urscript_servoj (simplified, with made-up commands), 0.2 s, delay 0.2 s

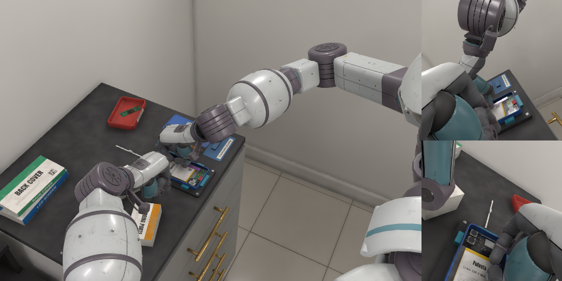R joints 84 39 -75 115 28 -86 78, 708 -67 912, 7 0 -100, 99 -10 7, 0, tips 24 45 132, 27 70 135, 9 55 78. L joints 96 50 -82 101 123 -52 -54, 652 68 980, -8 -28 -96, -3 96 -28, 0, tips 30 -54 100, 26 -60 154, 8 -54 93. Torso joints 478. Base. Camera 218 628 1911, 32 -60 -73, -88 -47 0
right: servoj([1.4637, 0.6804, -1.3144, 2.0052, 0.4844, -1.4949, 1.3550])
right: rq_move(255)
right: set_thumb([0.024, 0.045, 0.132])
right: set_index([0.027, 0.070, 0.135])
right: set_middle([0.009, 0.055, 0.078])
left: servoj([1.6711, 0.8762, -1.4255, 1.7575, 2.1419, -0.9118, -0.9468])
left: rq_move(255)
left: set_thumb([0.030, -0.054, 0.100])
left: set_index([0.026, -0.060, 0.154])
left: set_middle([0.008, -0.054, 0.093])
set_torso([0.478])
set_base([0.000, 0.000, 0.0000])

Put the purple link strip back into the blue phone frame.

right: servoj([1.4797, 0.6854, -1.3219, 2.0133, 0.4967, -1.5041, 1.3597])
right: set_thumb([0.024, 0.050, 0.130])
right: set_index([0.028, 0.065, 0.132])
right: set_middle([0.009, 0.056, 0.078])
left: servoj([1.6740, 0.8779, -1.4250, 1.7623, 2.1401, -0.9107, -0.9428])
left: set_thumb([0.030, -0.055, 0.100])
left: set_index([0.026, -0.061, 0.154])
left: set_middle([0.009, -0.054, 0.093])
set_base([0.000, 0.000, -0.0003])
